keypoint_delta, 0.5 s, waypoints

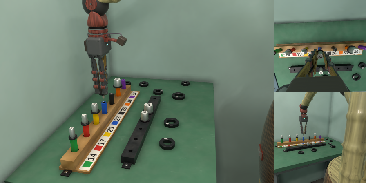R -131 331 808, -1 100 0, 25 0 97, 21. Camera 1268, -1 40 92, 100 3 0

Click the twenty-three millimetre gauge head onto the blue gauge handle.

R499533499502501507497501488
